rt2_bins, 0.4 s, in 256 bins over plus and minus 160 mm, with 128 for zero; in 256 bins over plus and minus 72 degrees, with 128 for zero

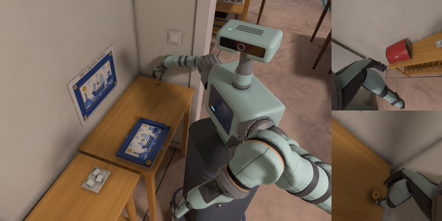R 125 -754 52, 0 1 -100, 58 -82 0, 38, tips 12 14 105, 18 65 105, 4 65 106. L 376 413 576, 0 0 -100, -100 0 0, 81, tips 13 10 103, 18 -89 104, 3 -90 105. Base. Camera 511 601 1092, -23 -68 -70, -95 31 0

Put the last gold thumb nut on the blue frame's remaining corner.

0 128 128 128 128 128 128 133 128 128 128 128 128 128 128 128 128 128 128 128 128 128 128 0 128 128 128 128 128 128 128 128 128 128 128 128
